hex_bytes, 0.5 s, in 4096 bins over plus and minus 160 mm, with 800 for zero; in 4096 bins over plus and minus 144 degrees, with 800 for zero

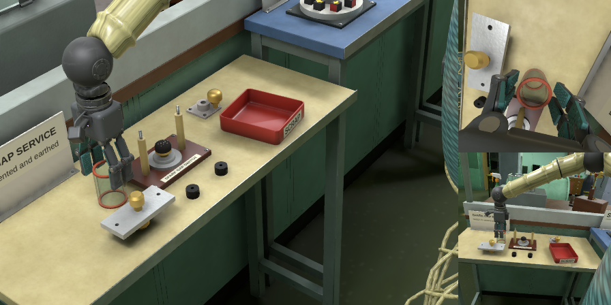R -279 845 1161, -1 100 -1, -78 0 63, 67. Base. Camera 918, -3 58 82, 100 6 0

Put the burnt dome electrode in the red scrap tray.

7F37FB779800800800680800800800
